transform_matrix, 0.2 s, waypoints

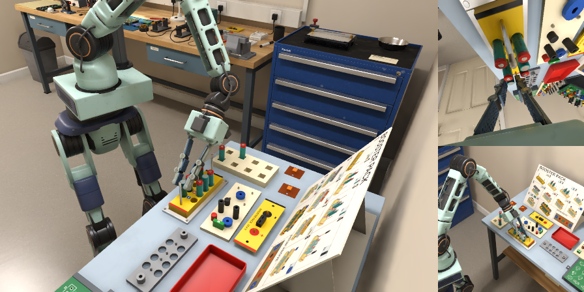R 515 9 926, 22 -66 -71, 95 30 1, 23. Base. Camera 1076 -355 1488, -63 54 -56, 64 77 3
matrix: -0.207 0.953 0.220 0.515 0.683 0.302 -0.665 0.009 -0.700 0.013 -0.714 0.926; gripper: 0.023
base: 0.000 0.000 0.000

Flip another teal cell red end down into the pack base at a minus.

gripper: 0.032
